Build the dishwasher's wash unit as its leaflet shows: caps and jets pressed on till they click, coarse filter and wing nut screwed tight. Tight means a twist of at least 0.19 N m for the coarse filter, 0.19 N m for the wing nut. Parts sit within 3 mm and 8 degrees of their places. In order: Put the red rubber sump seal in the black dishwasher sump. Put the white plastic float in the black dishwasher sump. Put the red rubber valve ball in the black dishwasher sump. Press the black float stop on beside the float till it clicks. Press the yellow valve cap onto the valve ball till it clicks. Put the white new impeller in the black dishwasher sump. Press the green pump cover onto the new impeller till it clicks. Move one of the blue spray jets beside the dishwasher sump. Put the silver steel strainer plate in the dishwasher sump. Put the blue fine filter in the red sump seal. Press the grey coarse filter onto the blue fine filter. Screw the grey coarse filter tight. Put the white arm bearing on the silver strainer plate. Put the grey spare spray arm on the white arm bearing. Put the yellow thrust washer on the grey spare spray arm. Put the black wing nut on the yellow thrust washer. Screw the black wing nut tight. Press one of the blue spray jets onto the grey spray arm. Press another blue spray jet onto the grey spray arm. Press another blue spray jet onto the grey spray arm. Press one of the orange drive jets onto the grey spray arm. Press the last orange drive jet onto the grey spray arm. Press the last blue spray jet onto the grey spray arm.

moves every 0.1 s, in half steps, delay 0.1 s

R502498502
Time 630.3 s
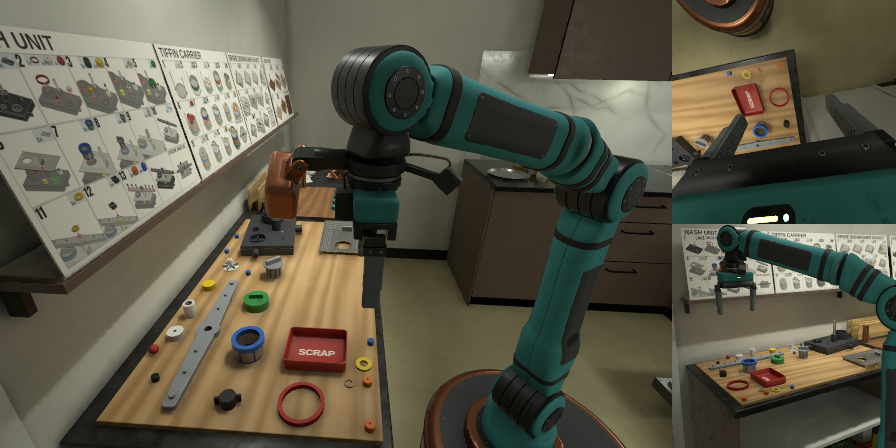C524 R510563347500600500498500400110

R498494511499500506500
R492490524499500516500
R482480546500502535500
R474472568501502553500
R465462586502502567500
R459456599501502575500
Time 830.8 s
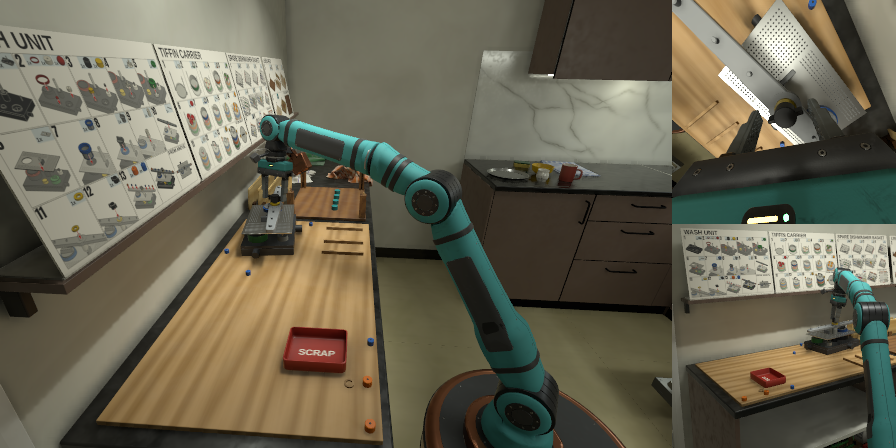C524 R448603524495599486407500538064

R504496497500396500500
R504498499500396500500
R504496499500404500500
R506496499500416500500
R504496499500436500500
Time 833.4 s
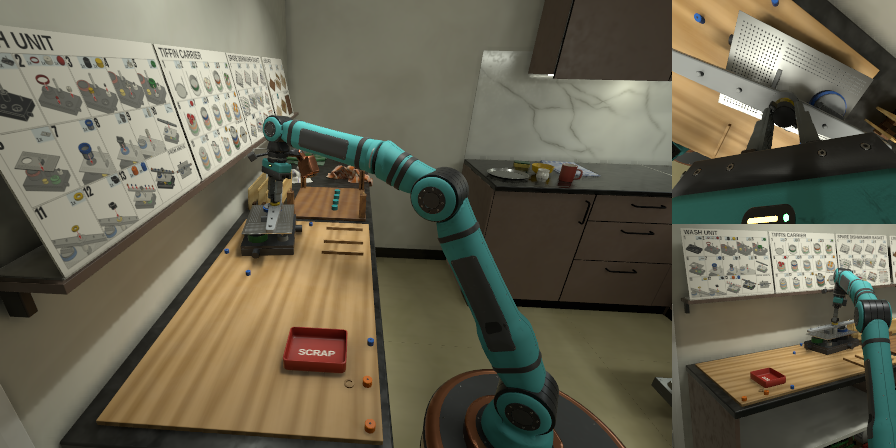C524 R448603525488599492440499580029

R502496498498606498500
R502496498498606498500
R504496497498600500500
R504496497498590500500
R503496495498568500500
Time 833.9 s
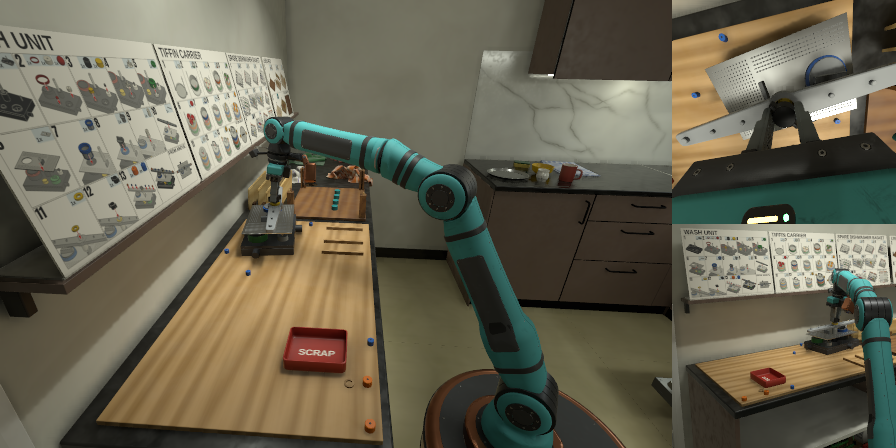C524 R448603526485599502509499600029

R503496495498542500500
hold
hold
hold
hold
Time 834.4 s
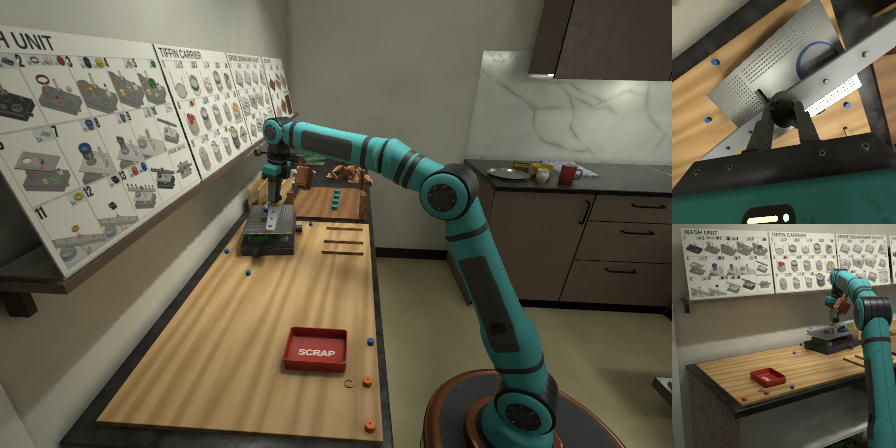C524 R448603526486599505533500594029

R503496495500500500535
hold
hold
hold
R502498500498496500500
R502498498500478500500
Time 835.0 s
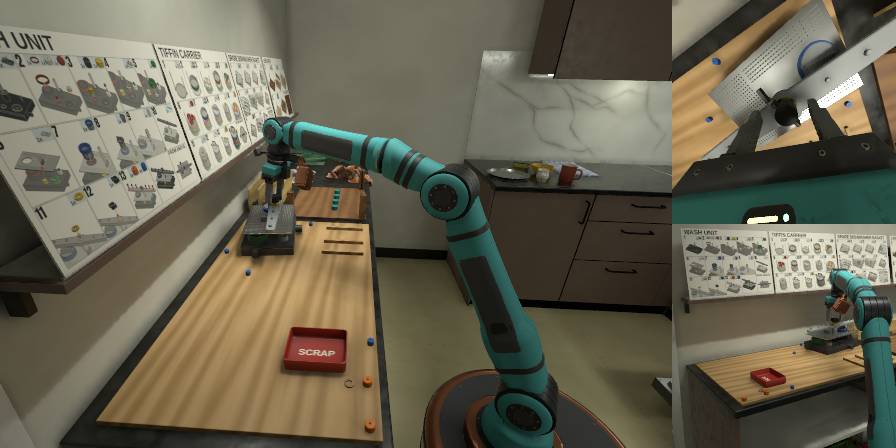C524 R448603525486599505533500594064

R502496498500454500500
R501496496500432500500
R501496496500416500500
R501498496500406500500
R503496495500402500500
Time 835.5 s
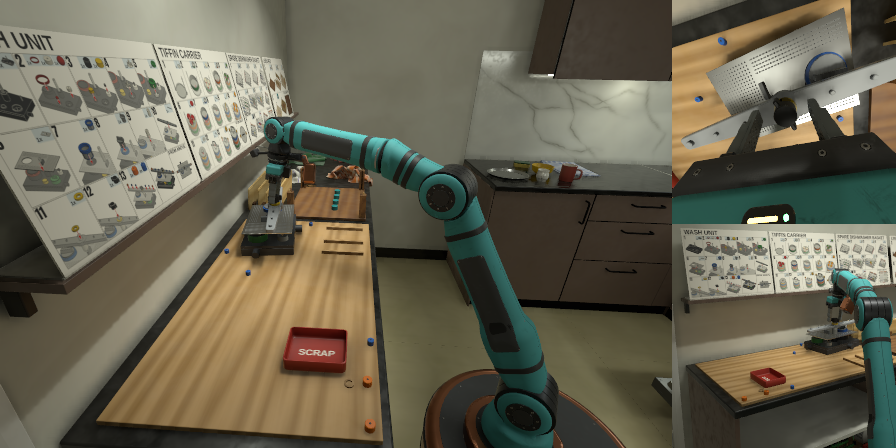C524 R448603525485599500501500600064

R503496495500402500500
R503496495500404500500
R504498497500414500500
R504498497500428500500
R504496497500448500500
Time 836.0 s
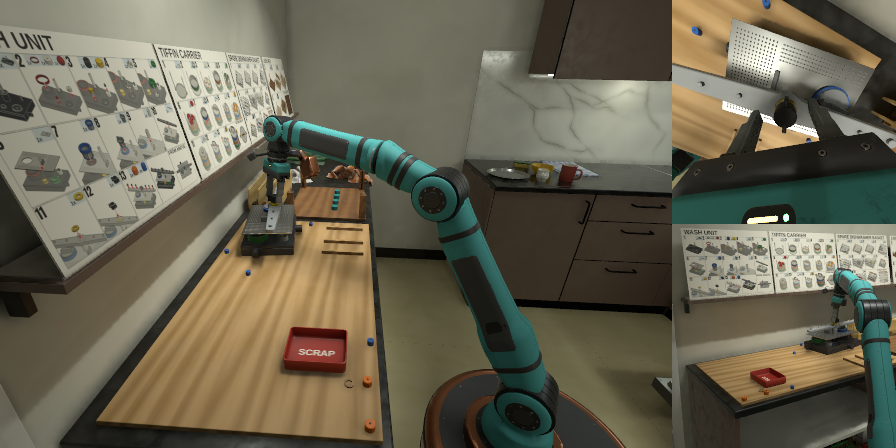C524 R448603525489599491438500579064

R504496497500464502460
R504498497500480500460
R502498498500490500460
R502496498500498500480
hold
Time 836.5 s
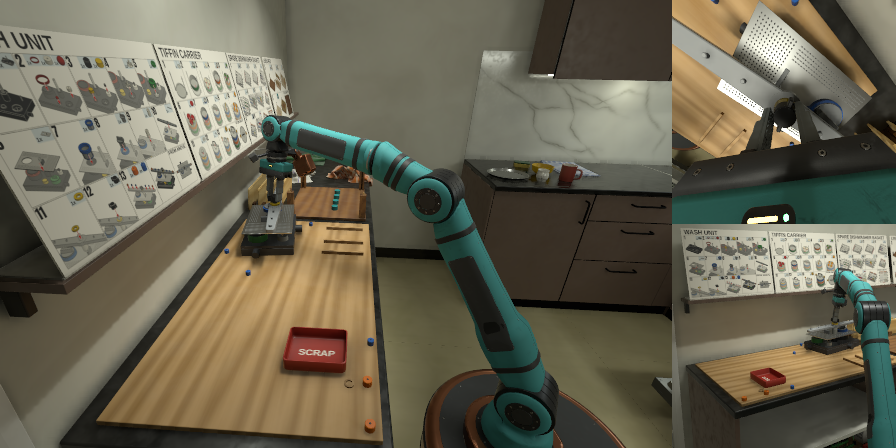C524 R448603525491599488420500560029

hold
R504496497500504500500
R502496498500522500500
R502496498500546500500
R502496498500570500500
R502496498500586500500
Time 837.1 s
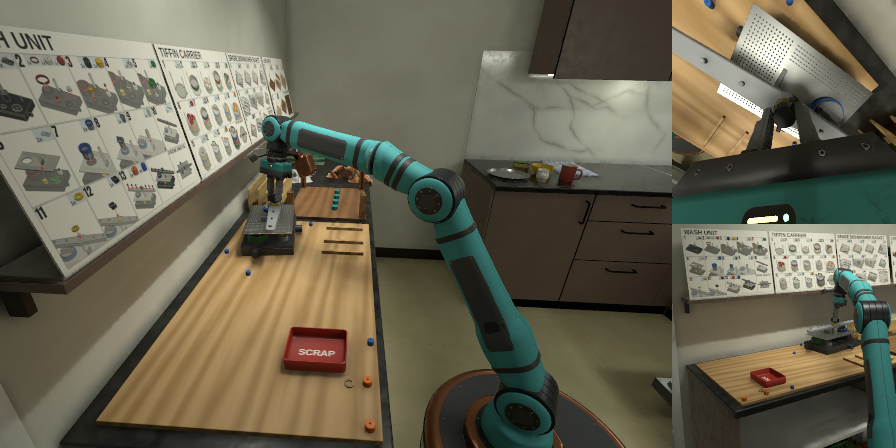C524 R448603525490599489426500568029

R502496500500596500500
R502496500500600500500
R504496499500602500500
R504496497500600500500
R504496497500592500500
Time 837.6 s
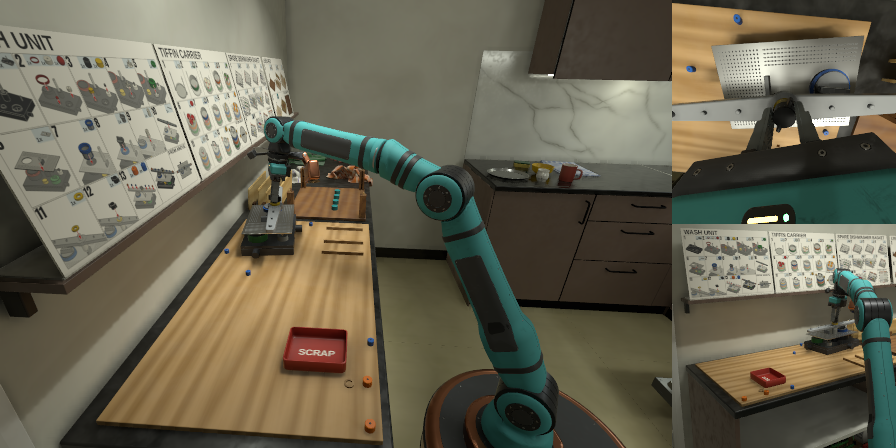C524 R448603525486599497475500597029

R504496497498580500500
R503496495498554500500
hold
hold
hold
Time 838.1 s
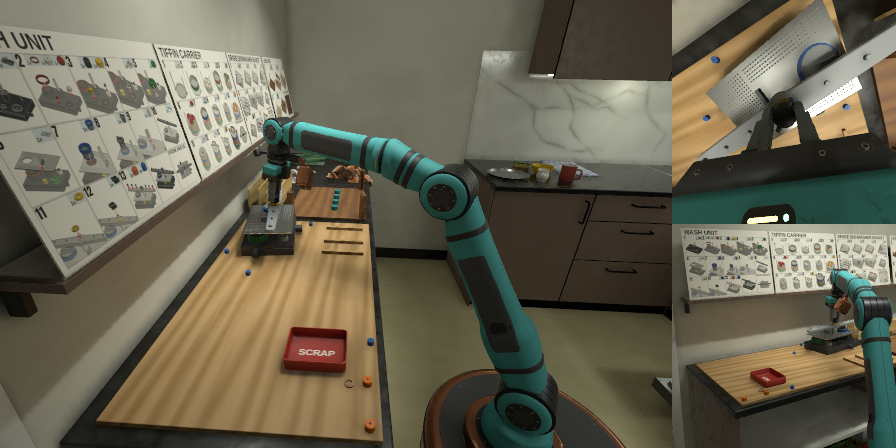C524 R448603526486599505531500595029

hold
hold
R503496495498500500535
hold
hold
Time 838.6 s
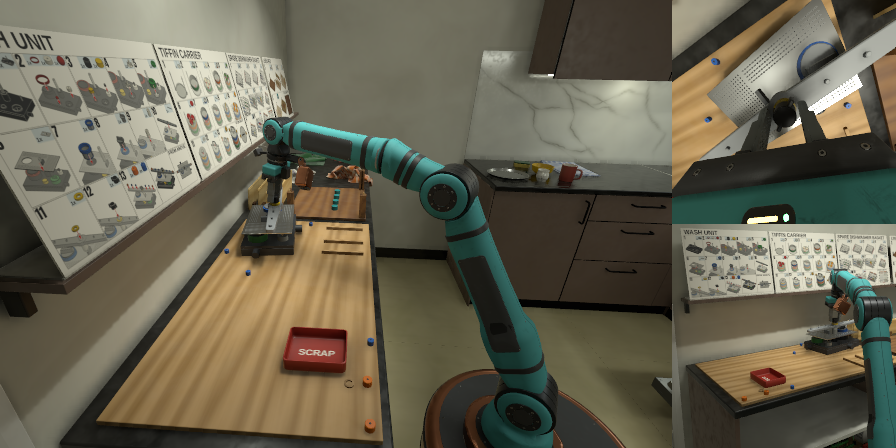C524 R448603525486599505532500595049

hold
R502498498500488500500
R502498498500466500500
R501496496500440500500
R501498496500418500500
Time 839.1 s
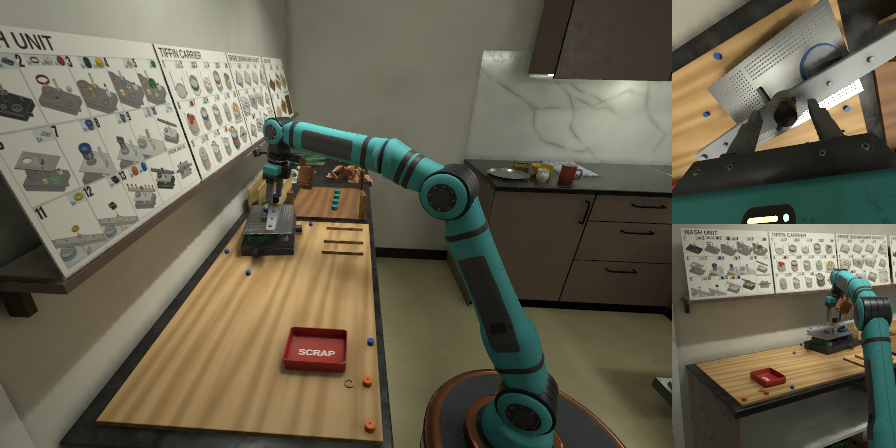C524 R448603525485599503522500597064

R501496494500406500500
R503496495502400500500
R503496493500398500500
R503496495500396500500
R503496495500396502500
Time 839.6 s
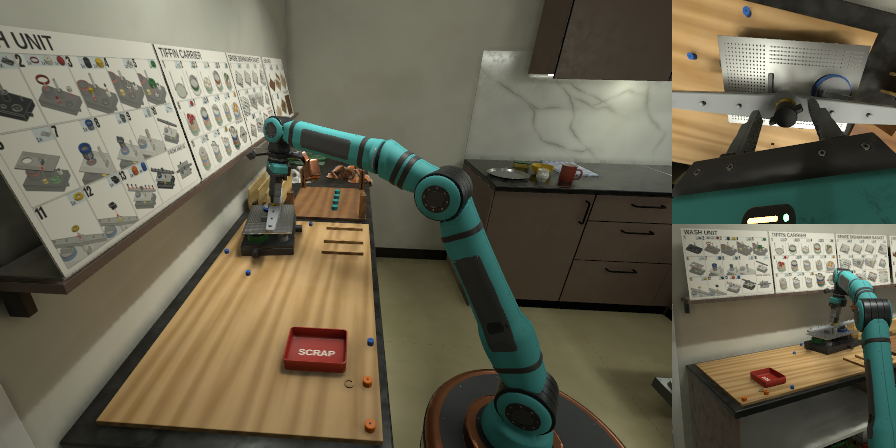C524 R448603525487599494464500593064

R504498497500396502500
R506496497500396502500
R506496497500396500500
R504498497500396500500
R504498497500396500500
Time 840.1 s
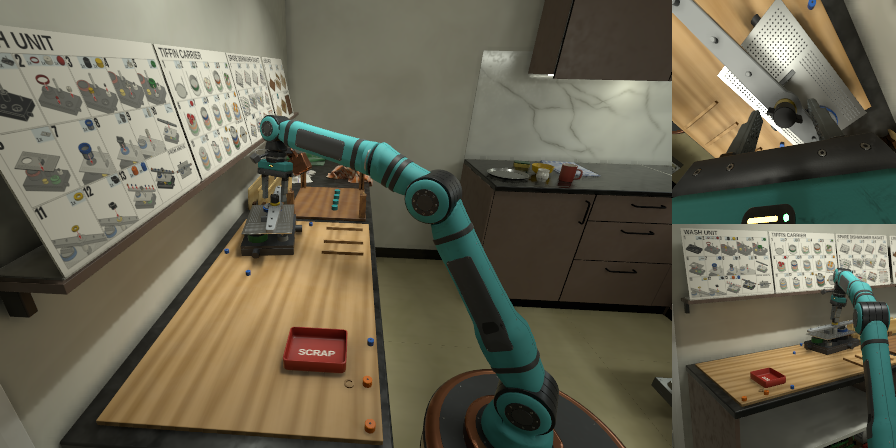C524 R448603524493599487410500545064

R506496497500396500500
R506498499500396500500
R506496499500402500500
R504496499500416500500
R504496499500434500500
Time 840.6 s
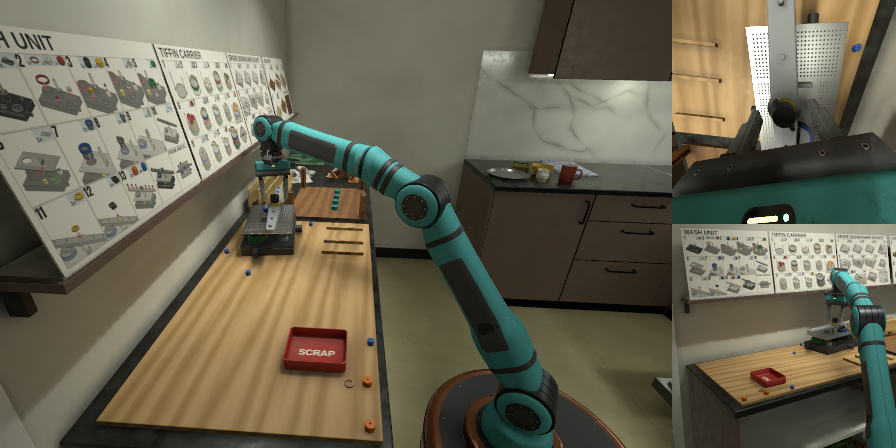C524 R449603525505599486406500467064

R504498499500454500500
R504498499500472500460
R502496498500486502460
R502496498500494500463
hold
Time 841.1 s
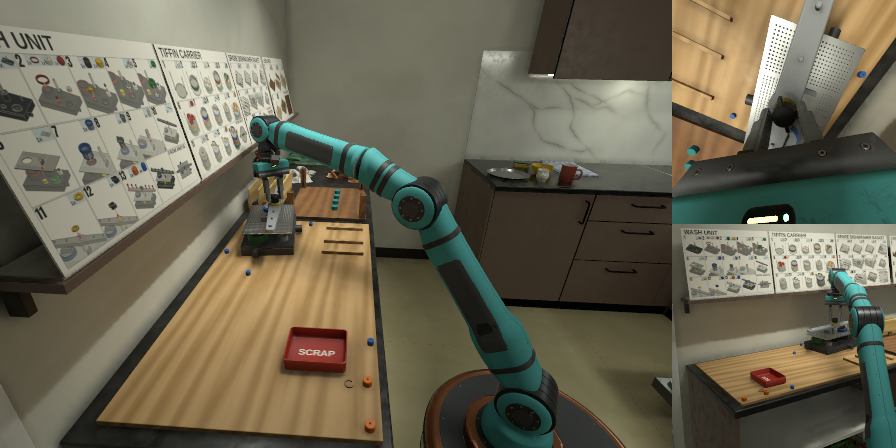C524 R449603525509599488418500443030

R502496498500500500500
hold
R502496498500514500500
R502496498500536500500
R499496496500562500500
R499496496500582500500
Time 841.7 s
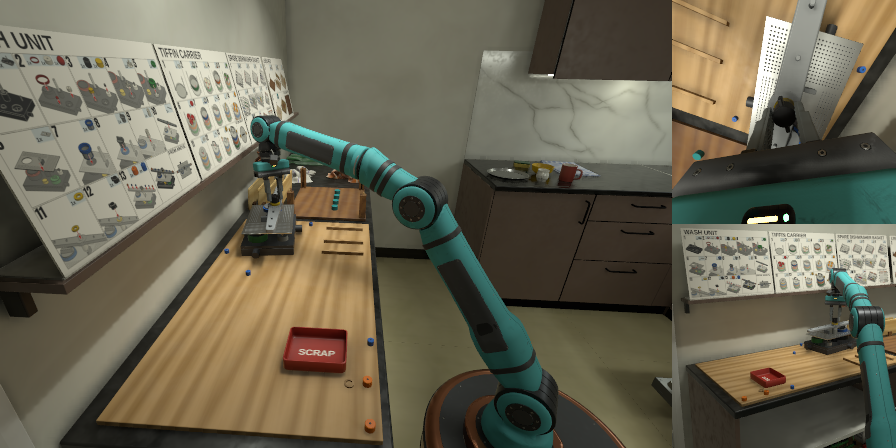C524 R449603525507599487412500452029

R499496496500594500500
R500496498500602500500
R500496498500604500500
R500496498500606500500
R500496498500606500500
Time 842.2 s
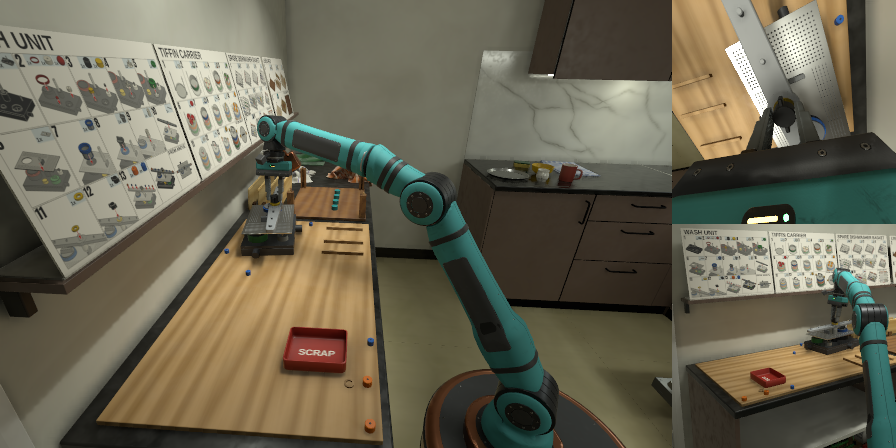C524 R448604525497599485402500518029

R500496498500606500500
R500496498500604500500
R502496498500604498500
R502496500500604498500
R502496500498606500500
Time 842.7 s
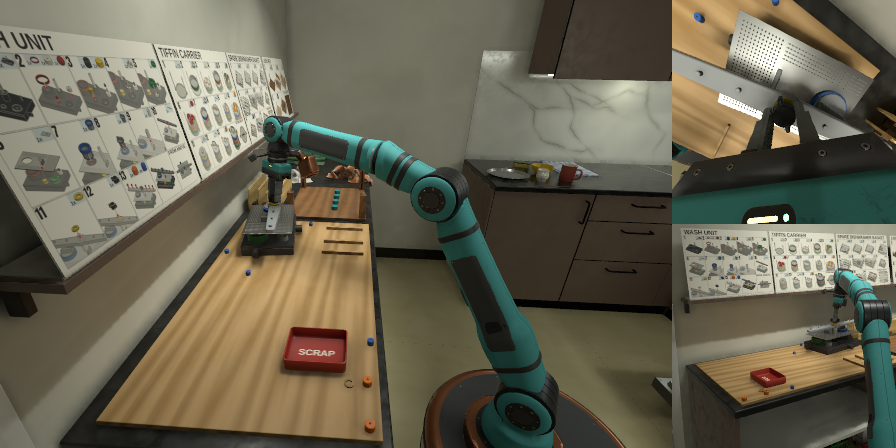C524 R448604525488599492440500580029

R502496500498606500500
R502496500498606500500
R502496498498600500500
R504496497498590500500
R504496497498568500500
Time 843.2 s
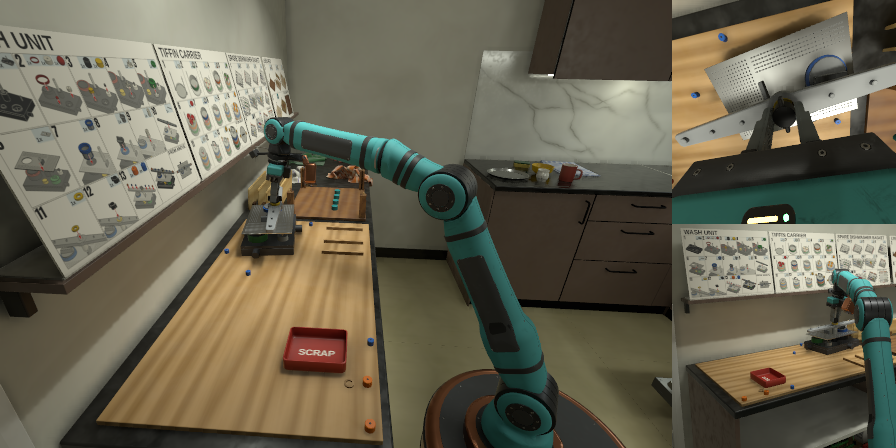C524 R448604526485599502509500600029

R504496497498542500500
hold
hold
hold
hold
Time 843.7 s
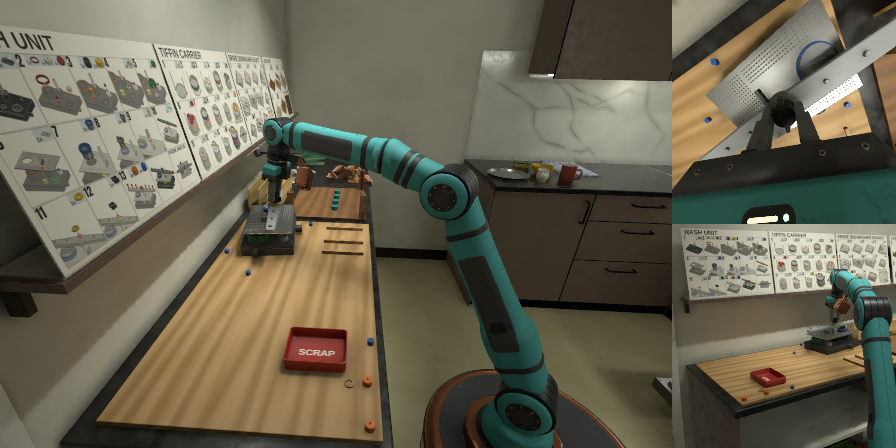C524 R448604526486599505533500594029

R503496495500498500535
hold
hold
hold
R502498500500496500500
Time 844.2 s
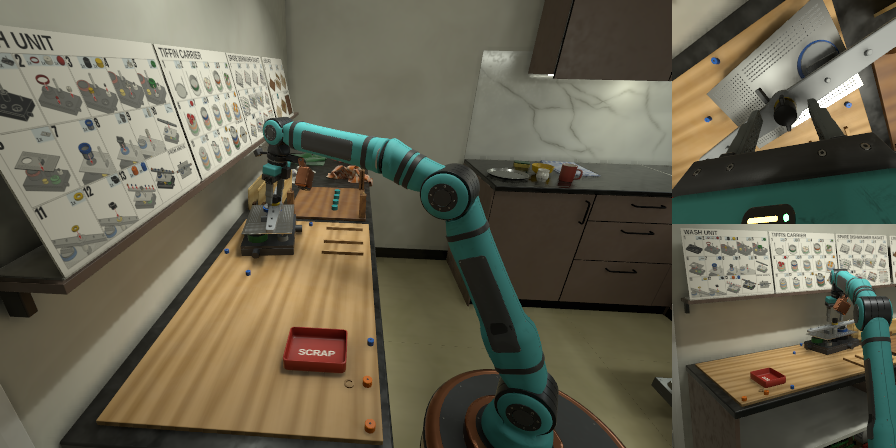C524 R448604525486599505532500595064

R502496498500478500500
R502496498500454500500
R501498496500428500500
R501498496500410500500
R501496494500402500500
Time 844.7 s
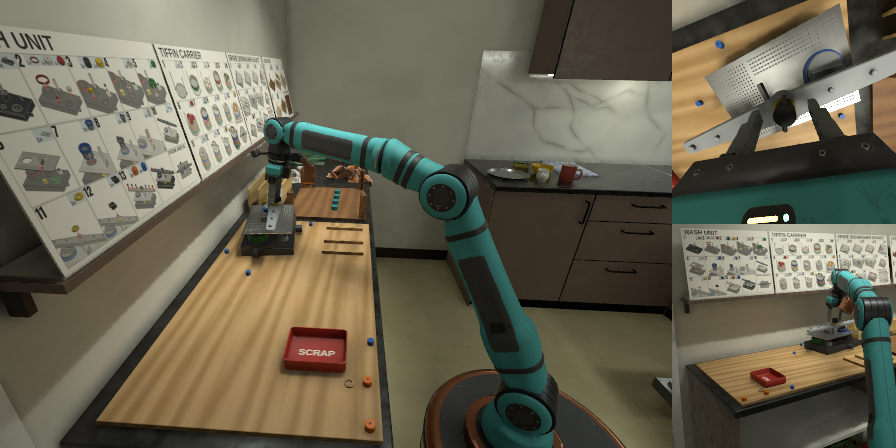C524 R448604525485599501506500600064

R501496496500398500500
R503496493500396500500
R503496495500396500500
R503496495500396500500
R504498497500396500500
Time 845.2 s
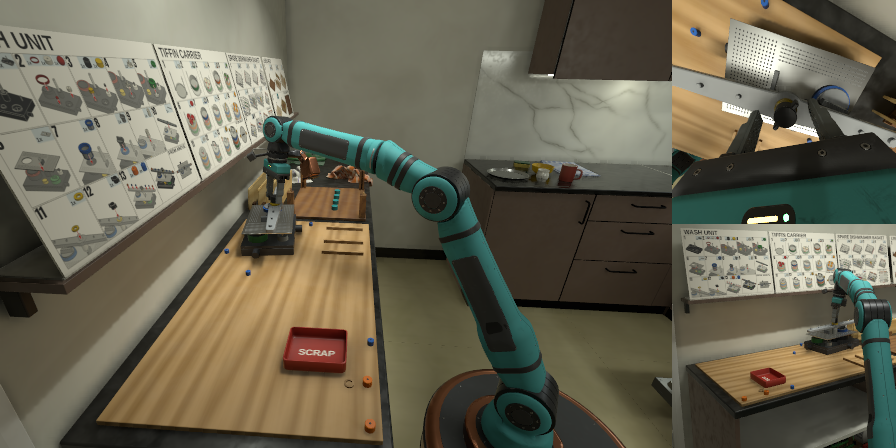C524 R448604525489599491438500579064

R506496497500396500500
R506498497500396500500
R506496497500396500500
R506496497500396500500
R506496499500396500500
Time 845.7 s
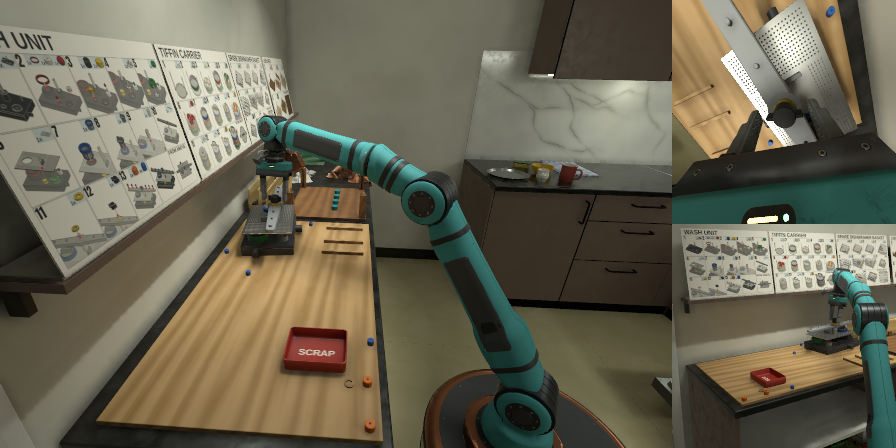C524 R448603525498599486401500516064

R504498499498398500500
R504496499498408500500
R504498499500424500500
R504498499500444502500
R504496499500464500460
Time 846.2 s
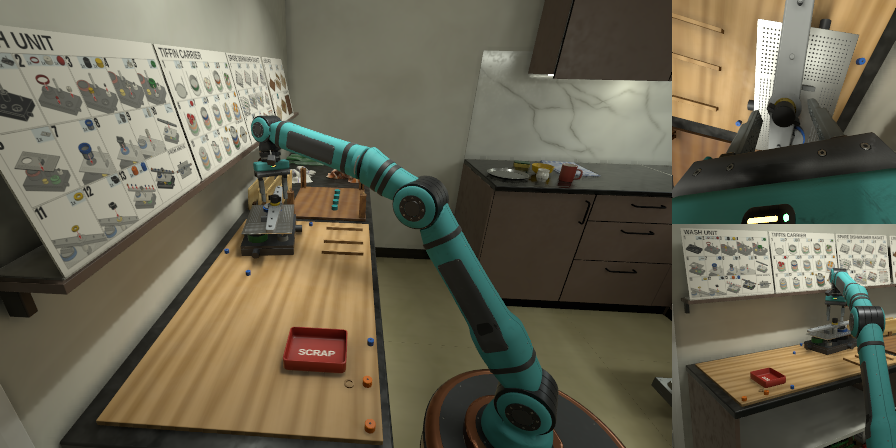C524 R449604525507599487412500453064

R504496497500480500460
R502498498500492500460
hold
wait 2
R502496498500504500500
R502496498500522500500
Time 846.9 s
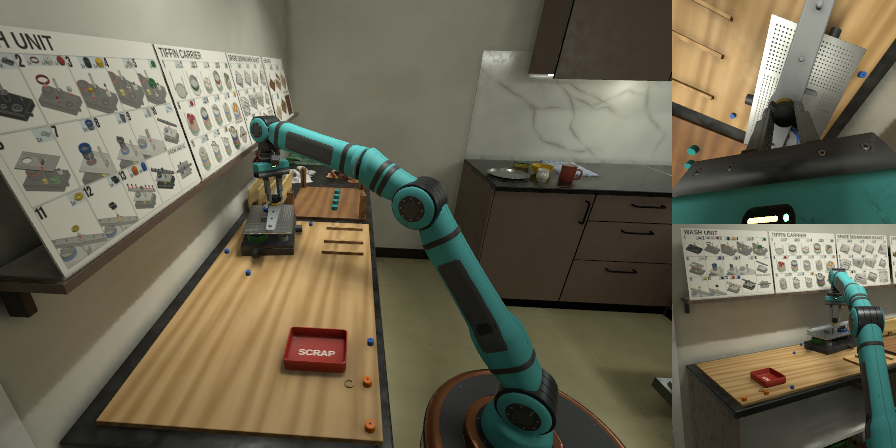C524 R449604525509599488418500443029

R502496498500546500500
R502496498500572502500
R500496498500590500500
R500496498500600500500
R500496498500604500500
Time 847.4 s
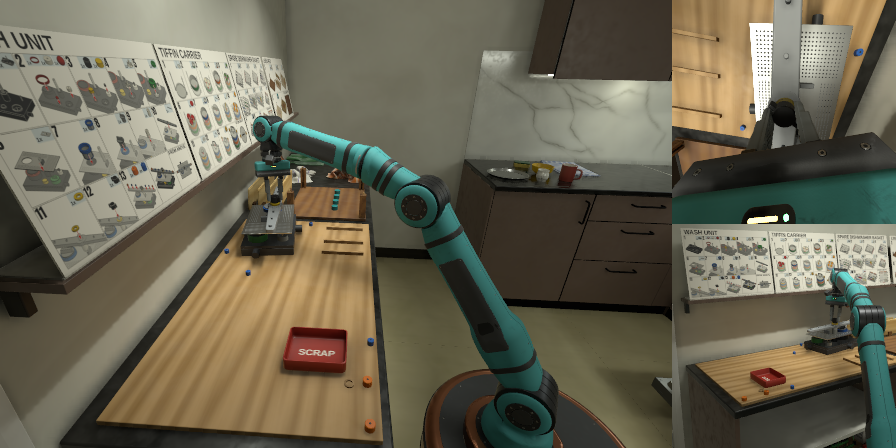C524 R449604525504599486404500474029

R500496498500606500500
R500496498500606498500
R500496498500606498500
R500496500500604498500
R502496500500604500500
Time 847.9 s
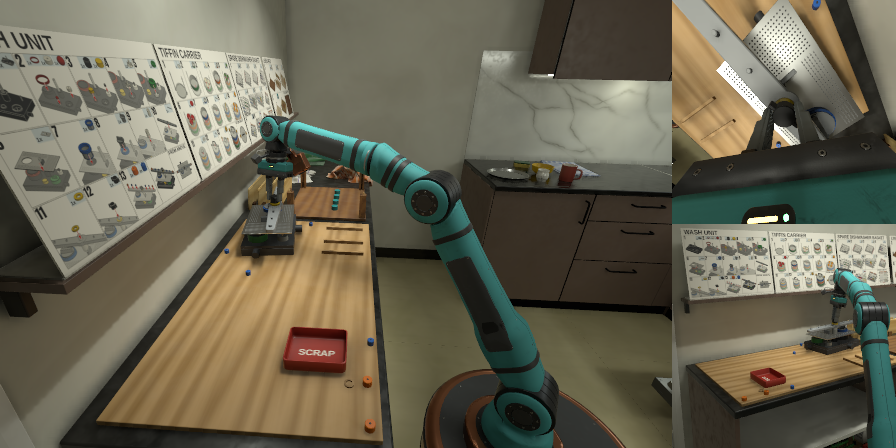C524 R448604525493599487411500546029

R502496500500604500500
R502496500500606500500
R502496500498606500500
R502496500498606500500
R502496500498604500500
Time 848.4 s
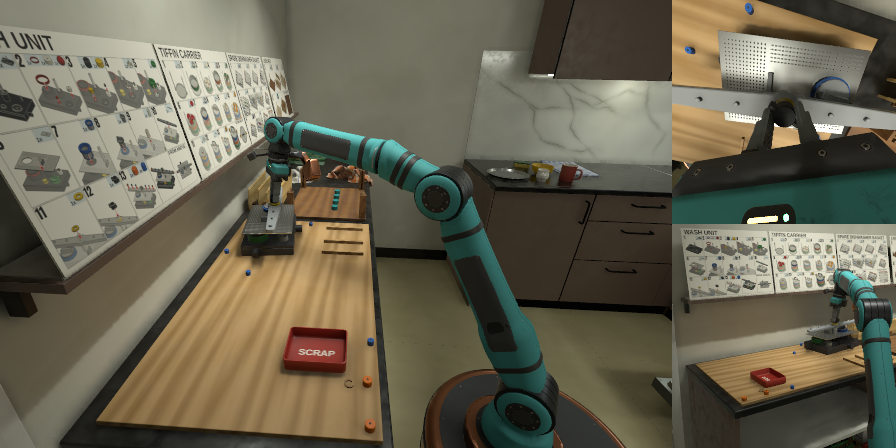C524 R448604525486599496466499594029

R502496500498596500500
R502496498498582500500
R504496497500554500500
R504496497500528500500
hold
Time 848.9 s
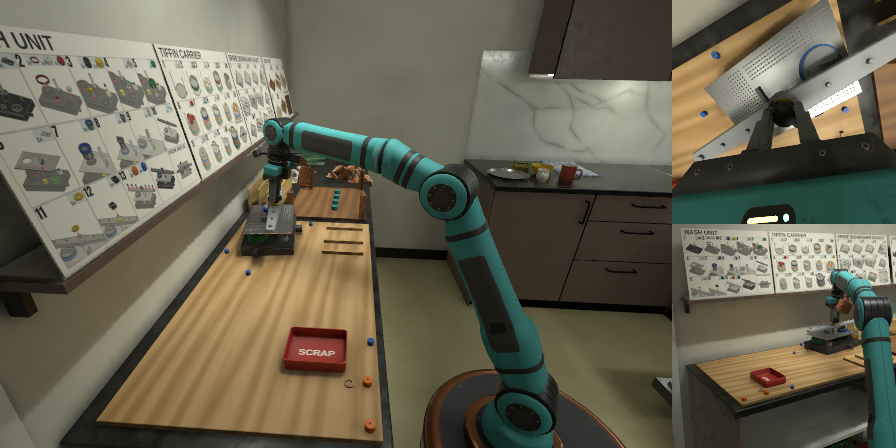C524 R448604526486599504528500596029

hold
hold
hold
R504496497500500500535
hold
hold
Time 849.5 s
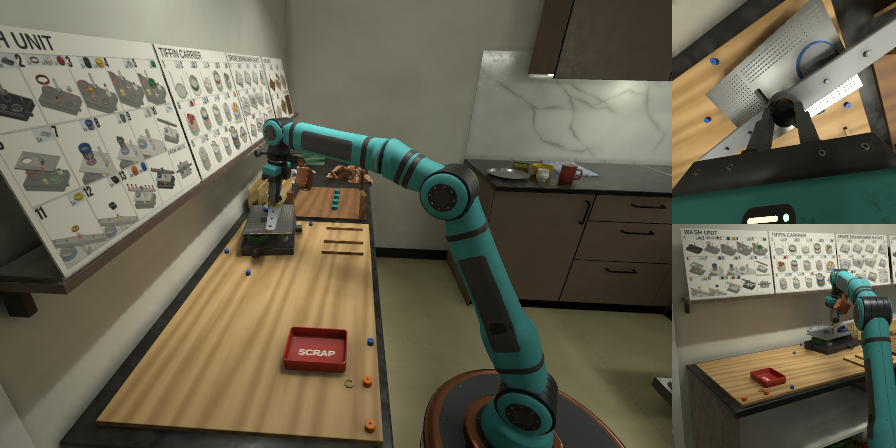C524 R448604526486599505533500595036

hold
hold
R502498498
R502498498500488500500
R502498498500468500500
R502496498500446500500
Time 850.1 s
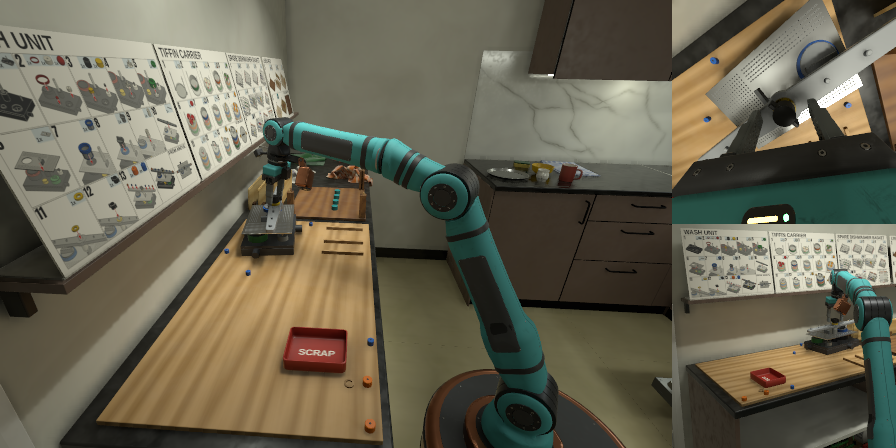C524 R448604526486599505531500595064

R502496498500426500500
R501496496500420500500
R501496496500426500500
R503496495500442500500
R503496495500458500500
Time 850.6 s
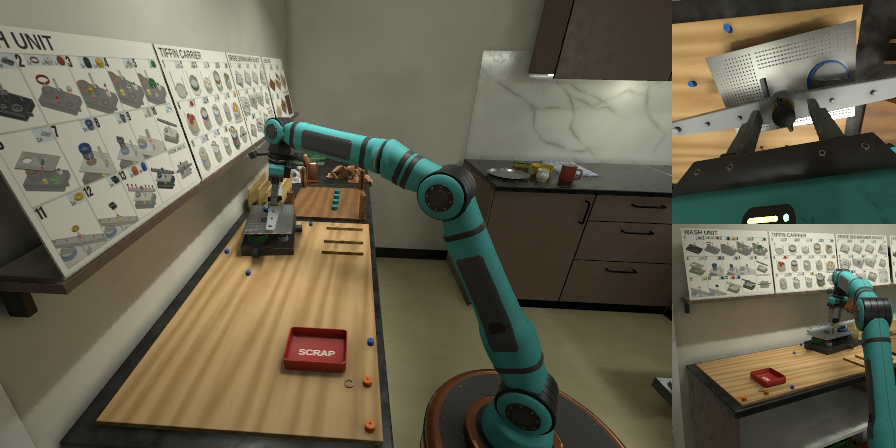C524 R448604526486599498486500599064

R504496497500474500460
R502496498500488500460
R502496498500496500467
hold
hold
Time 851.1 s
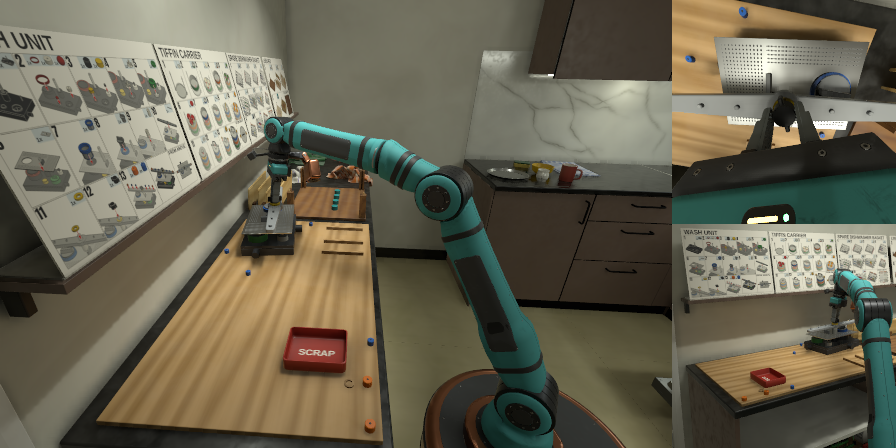C524 R448604525487599495467500594029

hold
R502498498500512500500
R502498498500532500500
R502498498500556500500
R502498500500576500500
R502498500500584500500
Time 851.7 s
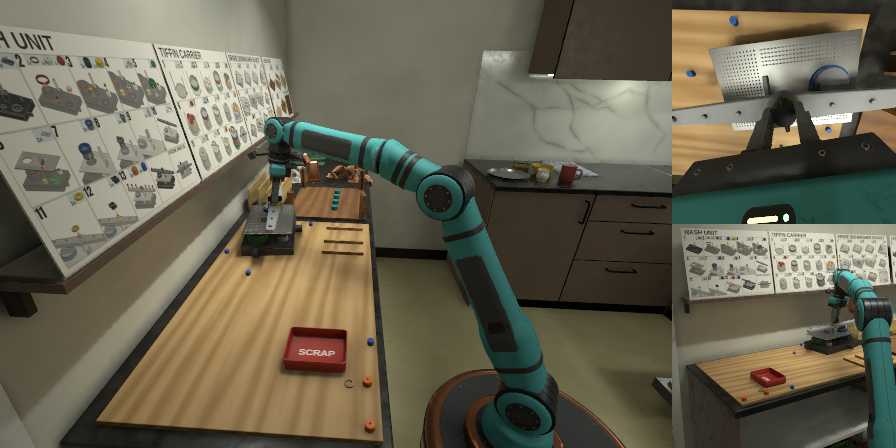C524 R448604525486599498486500599029

R502498500500582500500
R502498498500564502500
R502498498500540502500
hold
hold
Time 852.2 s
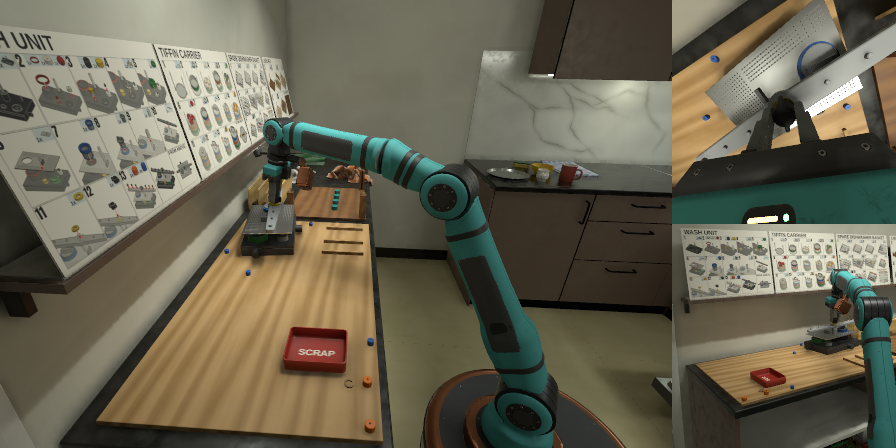C524 R448604526486599505530500595029

hold
hold
R502498498500500500535
hold
hold
hold
